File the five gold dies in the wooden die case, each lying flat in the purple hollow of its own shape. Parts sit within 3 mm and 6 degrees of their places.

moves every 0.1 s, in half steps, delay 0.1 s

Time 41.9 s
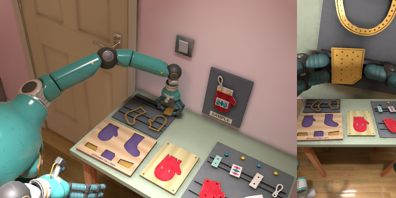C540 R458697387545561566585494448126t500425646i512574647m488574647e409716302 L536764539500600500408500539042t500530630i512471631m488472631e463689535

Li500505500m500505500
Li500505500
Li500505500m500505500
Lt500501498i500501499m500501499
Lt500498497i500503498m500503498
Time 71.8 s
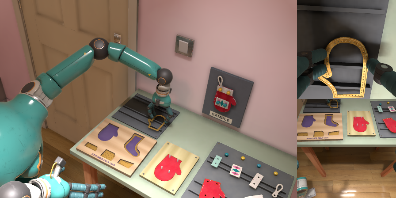C540 R458697387545561566585494448126t500425646i512574647m488574647e409716302 L524761524499600500584501446055t500537646i512465647m488464646e455683543

hold
hold
L499498498
L499494498
L500494500
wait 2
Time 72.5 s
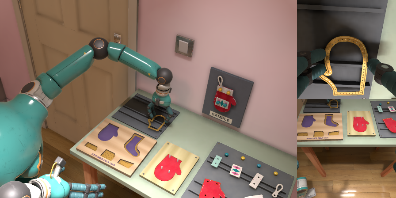C540 R458697387545561566585494448126t500425646i512574647m488574647e409716302 L524760524499600500584501446056t500537646i512464647m488464646e455683543

L499502503497502503500
L499504503495502504500
L499504503496502502500
L500504500
hold
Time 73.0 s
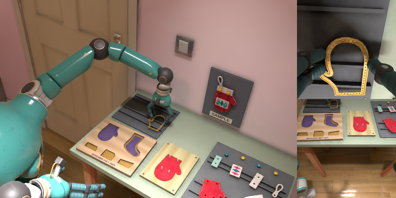C540 R458697387545561566585494448126t500425646i512574647m488574647e409716302 L524761524497600498583501445056t500537646i512464647m488464646e455683543

hold
hold
Lt500491500i500508500m500508500
Lt500498500i500502500m500501500
Lt500494499i500505500m500504500
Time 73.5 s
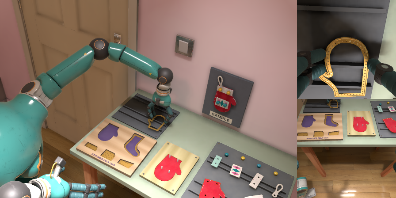C540 R458697387545561566585494448126t500425646i512574647m488574647e409716302 L524761524497600498583501444049t500533646i512467647m488467646e455683543

Lt500492498i500506499m500506499
Lt500488497i500510498m500510498
Li500509498
hold
hold
L500494500
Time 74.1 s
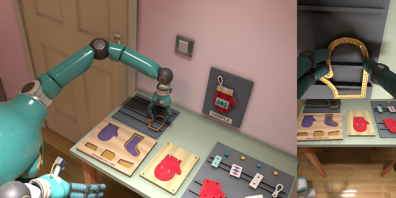C540 R458697387545561566585494448126t500425646i512574647m488574647e409716302 L524761524497600498583501444045t500531645i512469646m488469646e455683543

L500488500
L500484500
L500484500
L501490502
hold
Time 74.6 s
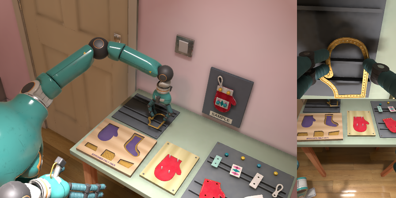C540 R458697387545561566585494448126t500425646i512574647m488574647e409716302 L524757524497600498583501444045t500531645i512469646m488469646e454683543

L500500500
hold
L497500499501504502500
L494496496500518500500
L486492493500536500500
L472490486500552500500
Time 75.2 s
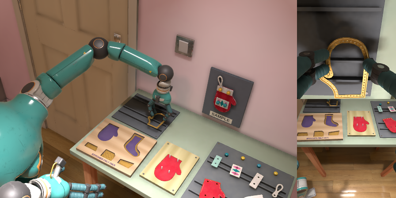C540 R458697386545561566585494448126t500425646i512574647m488574647e409716302 L523757524497600498577502437045t500531645i512469646m488469646e453682544

L460492479501564497500
L454494477501568497500
L453496477500568500500
L453498479500568500500
L455498478499568498500
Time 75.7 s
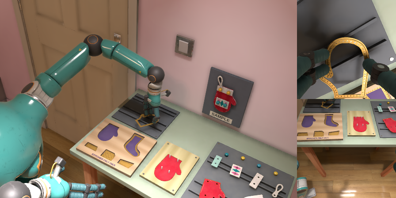C540 R458697387545561566585494448126t500425646i512574647m488574647e409716302 L511755518497600501527502404045t500531645i512469646m488469646e446684552

L454498477500568500500
L453498477500568500500
L453500477500568500500
L455500478500568500500
L455500478499566498500
